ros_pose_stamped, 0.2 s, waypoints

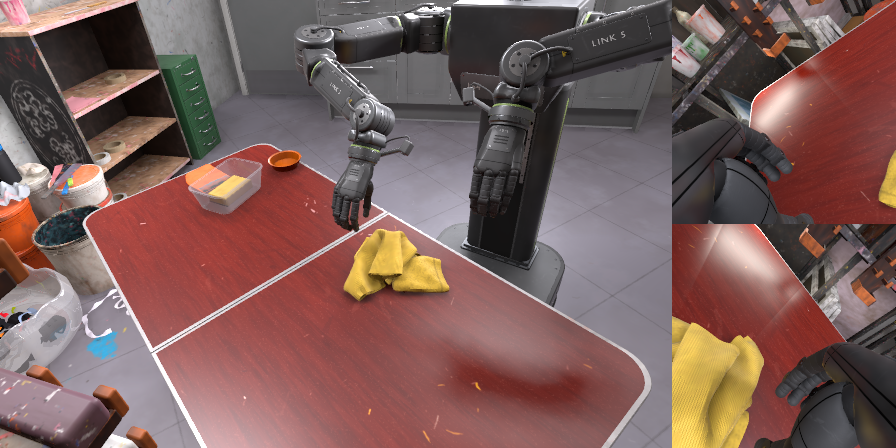R 565 -115 93, 1 0 -100, 100 9 1, 38, tips 13 17 104, 18 67 105, 3 68 105, -10 70 102, -23 72 92. L 551 126 210, -1 0 -100, -100 -9 1, 38, tips 13 -17 104, 18 -67 105, 3 -69 105, -10 -69 102, -23 -72 92. Base. Camera 1132 304 619, -61 -52 -60, -59 80 -10
right_pose: {position: {x: 0.5653, y: -0.1149, z: 0.0931}, orientation: {x: 0.675, y: 0.738, z: 0.002, w: 0.002}}
right_gripper: {position: 0.0380}
right_thumb: {thumb_x: 0.0131, thumb_y: 0.0168, thumb_z: 0.1042}
right_index: {index_x: 0.0176, index_y: 0.0666, index_z: 0.1053}
right_middle: {middle_x: 0.0034, middle_y: 0.0683, middle_z: 0.1050}
right_ring: {ring_x: -0.0104, ring_y: 0.0696, ring_z: 0.1023}
right_little: {little_x: -0.0230, little_y: 0.0717, little_z: 0.0919}
left_pose: {position: {x: 0.5508, y: 0.1259, z: 0.2102}, orientation: {x: 0.739, y: -0.674, z: -0.002, w: 0.002}}
left_gripper: {position: 0.0379}
left_thumb: {thumb_x: 0.0131, thumb_y: -0.0171, thumb_z: 0.1042}
left_index: {index_x: 0.0176, index_y: -0.0665, index_z: 0.1053}
left_middle: {middle_x: 0.0035, middle_y: -0.0688, middle_z: 0.1049}
left_ring: {ring_x: -0.0104, ring_y: -0.0695, ring_z: 0.1022}
left_little: {little_x: -0.0230, little_y: -0.0717, little_z: 0.0919}
base: {forward: 0.0000, left: 0.0000, turn_left: 0.000}

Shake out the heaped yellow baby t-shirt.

right_pose: {position: {x: 0.5651, y: -0.1154, z: 0.0783}, orientation: {x: 0.675, y: 0.738, z: 0.002, w: -0.001}}
right_gripper: {position: 0.0463}
right_thumb: {thumb_x: 0.0128, thumb_y: 0.0100, thumb_z: 0.1045}
right_index: {index_x: 0.0176, index_y: 0.0687, index_z: 0.1053}
right_middle: {middle_x: 0.0034, middle_y: 0.0694, middle_z: 0.1052}
right_ring: {ring_x: -0.0104, ring_y: 0.0691, ring_z: 0.1022}
right_little: {little_x: -0.0229, little_y: 0.0715, little_z: 0.0918}
left_pose: {position: {x: 0.5572, y: 0.1000, z: 0.1677}, orientation: {x: 0.744, y: -0.668, z: -0.001, w: 0.000}}
left_gripper: {position: 0.0449}
left_thumb: {thumb_x: 0.0123, thumb_y: -0.0099, thumb_z: 0.1040}
left_index: {index_x: 0.0176, index_y: -0.0678, index_z: 0.1055}
left_middle: {middle_x: 0.0034, middle_y: -0.0684, middle_z: 0.1048}
left_ring: {ring_x: -0.0105, ring_y: -0.0690, ring_z: 0.1022}
left_little: {little_x: -0.0229, little_y: -0.0704, little_z: 0.0919}
